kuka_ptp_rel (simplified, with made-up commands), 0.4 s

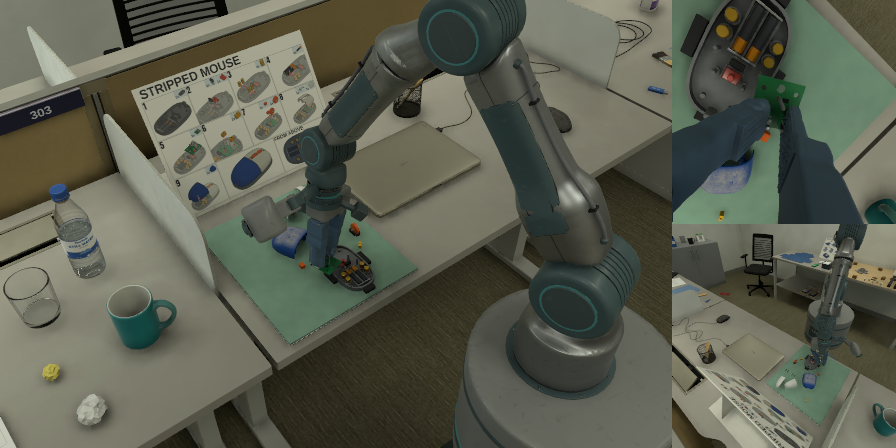R joints -18 28 118 18 35 -16, 464 182 64, -5 16 -98, -32 93 17, 15. Torso joints 84. Base. Camera -283 645 981, 60 -41 -69, -58 -81 -3

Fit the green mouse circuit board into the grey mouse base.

PTP_REL {A1 5.44, A2 1.36, A3 0.04, A4 1.31, A5 -2.58, A6 8.17}
GRIP(9.9)
